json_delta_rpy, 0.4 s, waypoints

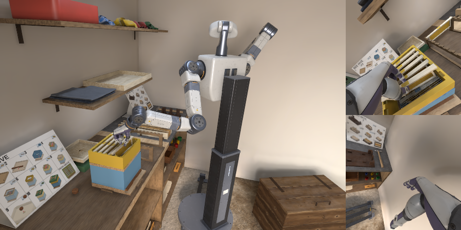R 412 -470 462, 0 0 -100, 100 0 0, 96, tips 15 -12 123, 21 106 124, 4 106 125, -13 107 122, -28 104 102. L 22 665 254, 1 0 -100, -75 -66 -1, 2, tips 16 -34 125, 16 -59 126, 7 -44 65, -10 -42 57, -21 -42 52. Base. Camera -990 971 835, 80 -49 -36, -50 -86 5

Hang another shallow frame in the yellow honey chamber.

{"left": {"position": {"x": -0.8, "y": 1.1, "z": 0.0}, "rotation": {"roll": 0.8, "pitch": 0.4, "yaw": 3.2}, "grip": 0.00, "thumb": {"thumb_x": 0.6, "thumb_y": -8.6, "thumb_z": -2.3}, "index": {"index_x": 1.1, "index_y": 8.3, "index_z": -2.7}, "middle": {"middle_x": -0.1, "middle_y": 0.0, "middle_z": 0.9}, "ring": {"ring_x": -0.2, "ring_y": 0.7, "ring_z": 0.6}, "little": {"little_x": 0.3, "little_y": 0.6, "little_z": 0.6}}, "base": {"forward": -0.1, "left": 0.0, "turn_left": 0.0}}
